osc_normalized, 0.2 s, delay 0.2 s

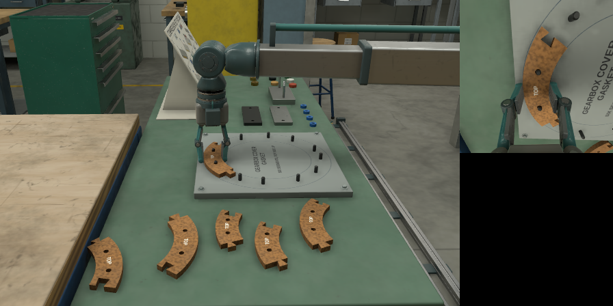R 893 -96 30, 0 0 -100, -100 -9 0, 41. Base. Camera 870 862 473, -2 -91 -42, -100 2 0

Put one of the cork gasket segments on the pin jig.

[0.000, 0.000, 0.015, 0.000, 0.000, 0.000, -0.09, 0.000, 0.000, 0.000]
